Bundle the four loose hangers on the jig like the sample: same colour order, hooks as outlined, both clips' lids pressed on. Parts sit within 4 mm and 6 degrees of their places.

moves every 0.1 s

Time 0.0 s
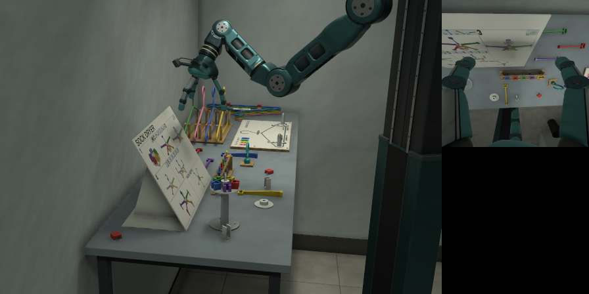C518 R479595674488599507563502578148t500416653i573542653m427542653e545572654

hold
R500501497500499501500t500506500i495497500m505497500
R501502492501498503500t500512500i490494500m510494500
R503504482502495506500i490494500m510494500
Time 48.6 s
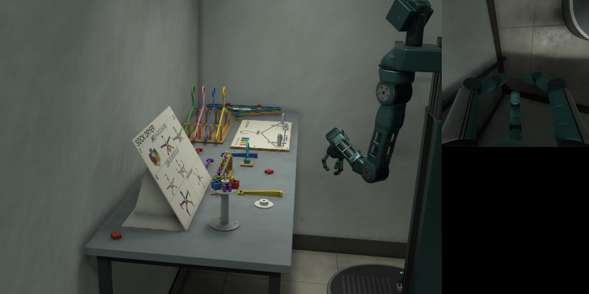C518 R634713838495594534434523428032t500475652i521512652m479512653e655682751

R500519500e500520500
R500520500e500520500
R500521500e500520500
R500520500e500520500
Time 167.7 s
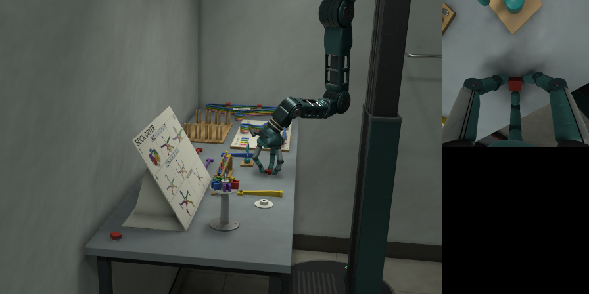C518 R543665708500600500598500518032t500477653i522512652m478513652e611610754

Ri496498500m504498500
Ri499499500m501499500
Rt500505497i494496497m506497497
Rt500510495i488493494m512493494
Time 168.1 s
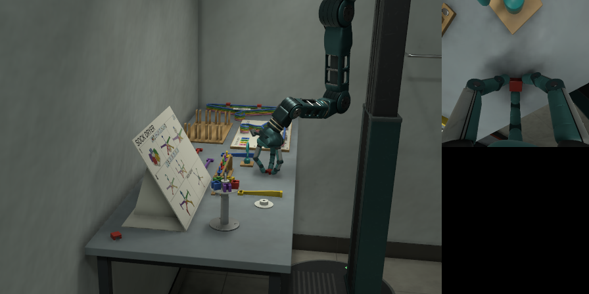C518 R543665708500600500598500518027t500480653i519511652m480511652e611610754

Rt500512494i485491492m515492492
Rt500512495i485491492m515492493
Ri484491492
hold
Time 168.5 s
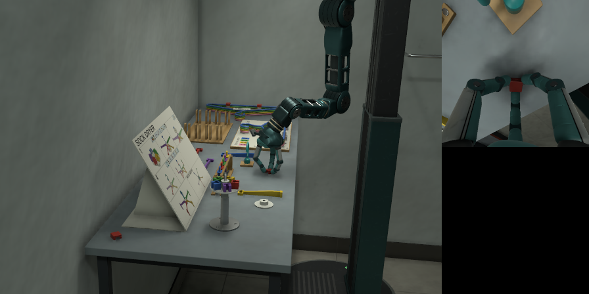C518 R543665708500600500598500518024t500482651i519511652m482510651e611610754

hold
R500493500
R500486501500501500500
R499477503500502500500
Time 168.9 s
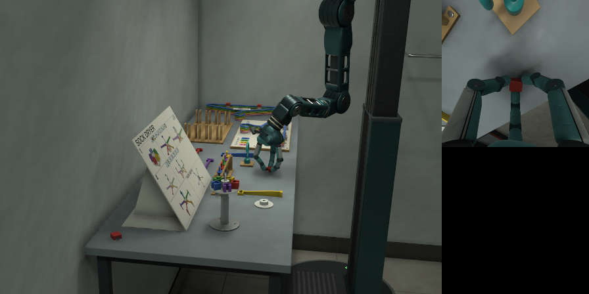C518 R543662708500600500599500517024t500482652i519511652m482510651e611610754

R499470507500505500500
R499469515500510501500
R498471525500516502500
R497471536499525503500
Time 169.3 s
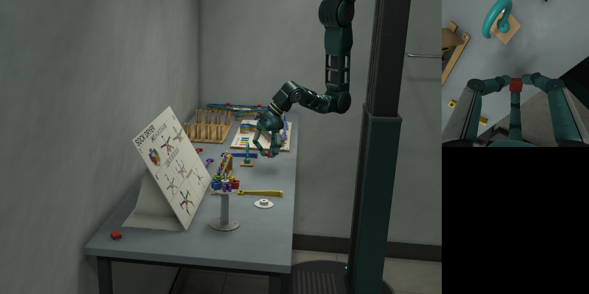C518 R543651713498600500600502506024t500482652i519511652m482510651e612610754

R495471545498532505500
R493474552498537506500
R492477557498540507500
R491481559498540509500
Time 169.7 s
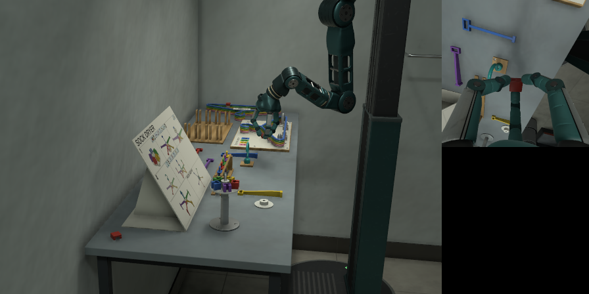C518 R539638737489599499586509450024t500482651i519511652m482510651e616610753

R492485560499539510500
R495489562500537510500
R497492563501534510500i484491491m514493493
R502495563502531509500m514493493
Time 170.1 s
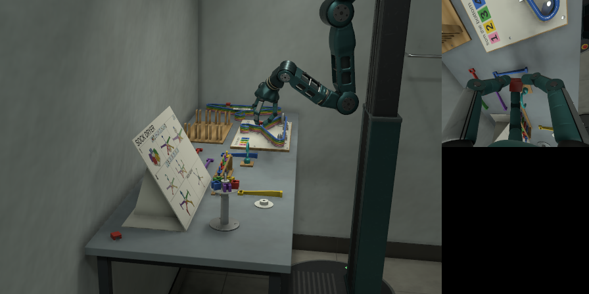C518 R537632763475597507546518413024t500482651i519511652m482510651e618609748

R507497563503529508500m514493493
R512500562504527506500m514493493
R517502560503526504500m514493493
R522505559502525502500m514494493
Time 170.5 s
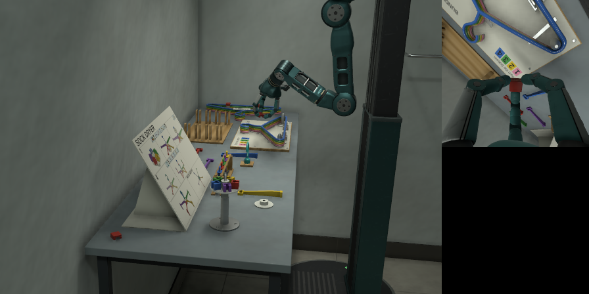C518 R542632790472594520505523403024t500482652i518511651m482510651e616610743

R526509557501524500500t500510495m514494493
R529513555499524498500m515494493
R530515554497523496500i484491492m515494494
R531517554494522495500m514494494
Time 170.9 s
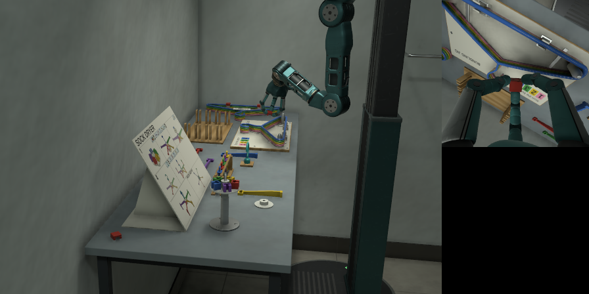C518 R554637814482595526471520406024t500482651i518511651m482510651e607611744

R531518553491521494500m514494494
R532518553489519493500m515494493
R531516552487517494500m515494493
R528513546487514496500m515494493
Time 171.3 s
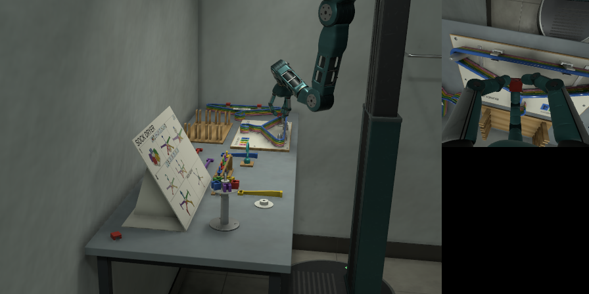C518 R569644837496599513446509416024t500482651i518511652m482510651e594609761

R522511536489510497500m515494493
R515509524492507498500m515494493
R509506513496504498500m515494493
R504503506499501499500m515494493
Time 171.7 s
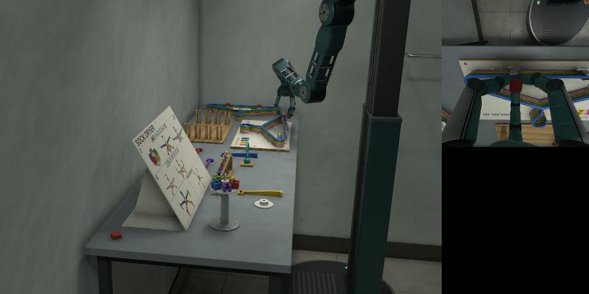C518 R576648848500600500437500422024t500482651i518511652m482510651e591605775

Rm515494493
R500500500500500500500m515494493
Rt500510496m515494493
Rm515494493
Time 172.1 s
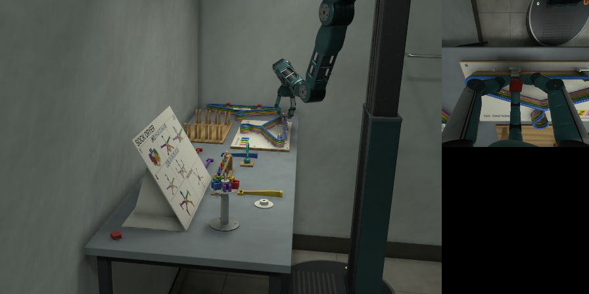C518 R576648848500600499437500422024t500482652i518511652m482510651e591605775

Rm515494493
Rm515494493
Rm515494493
Rm515494493
R500503500500498501500m515494493
R500506501500496501500m515494493
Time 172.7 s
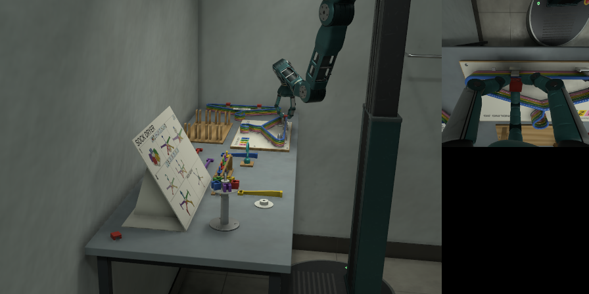C518 R576649848500600500438499422024t500481652i518511652m482510651e591605775

R500508501500495501500m515494493
R500508501500496502500m515495493
R500508500m515495493
R500507500m515495493
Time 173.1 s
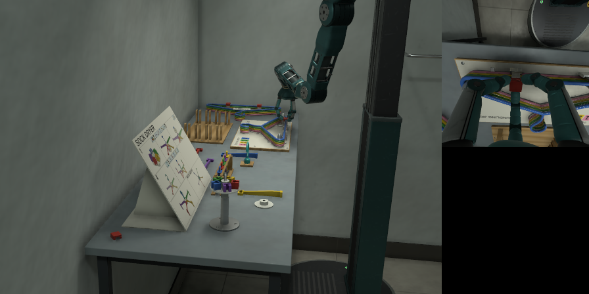C518 R576652849498600499442498418024t500481652i518511652m482510651e592606774

R500506500m515495493
R500504500m515495493
R500502500m515495493
Rm515495493
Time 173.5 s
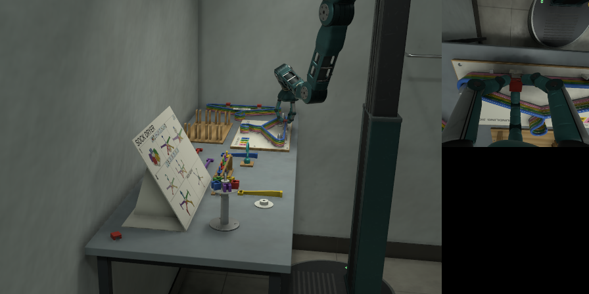C518 R576654849498600499442498418024t500481652i518511652m482510651e592606774

Rm515495493
Rm515495493
Rm515495493
Rm515495493
Rm515495493
Rm515495493
Rt500508497i488493494m512496495
Rt500503499i496497498m504499498
Rt500499500i501500500m499500500
Rt500499500m499501500
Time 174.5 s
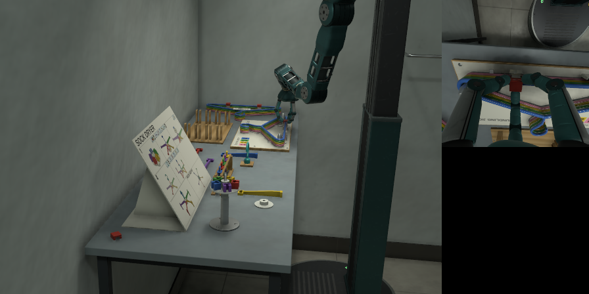C518 R576654849498600499442498418027t500480652i520511652m481511652e592606774

Rt500498500i501501500m499501500
Rt500498500i502501500m498501500
Rt500493500i505503500m495503500
Rt500493500i505503500
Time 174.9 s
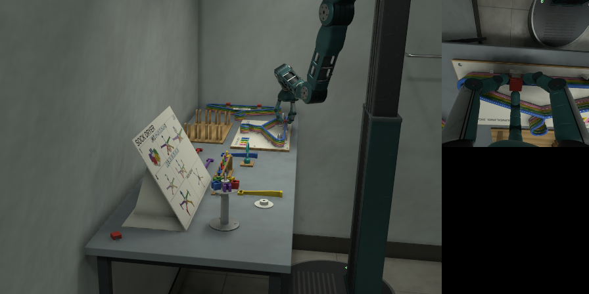C518 R576654849498600499442498418035t500475652i523513652m478513652e592606774

Ri503502500
hold
Rt500499500
R499496500
R498492499
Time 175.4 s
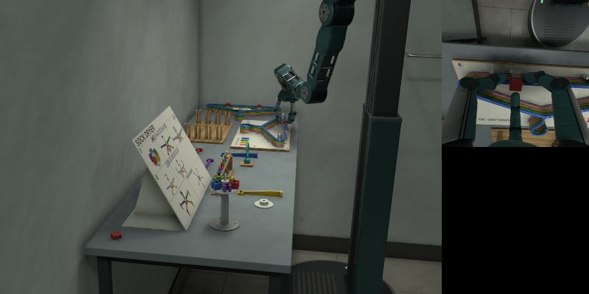C518 R576654849498600499442498418041t500472652i525514652m475514652e592606774

R498491500m500500501
R498492500
R499494500
hold
